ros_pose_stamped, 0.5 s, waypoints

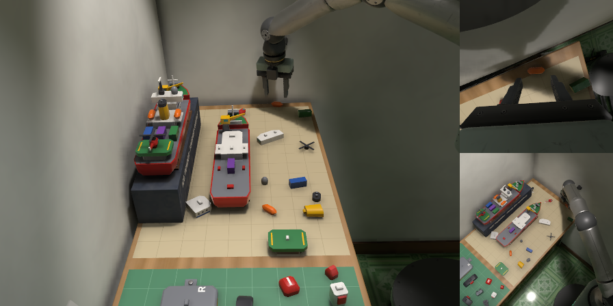R 578 -399 60, -6 -16 -99, -95 31 0, 55. Camera 660 850 649, 6 -83 -55, -100 -3 -6
pose: {position: {x: 0.5781, y: -0.3988, z: 0.0599}, orientation: {x: 0.585, y: -0.807, z: 0.050, w: 0.070}}
gripper: {position: 0.0549}

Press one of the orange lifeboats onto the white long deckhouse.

pose: {position: {x: 0.5751, y: -0.4056, z: 0.0188}, orientation: {x: 0.610, y: -0.788, z: 0.054, w: 0.069}}
gripper: {position: 0.0500}
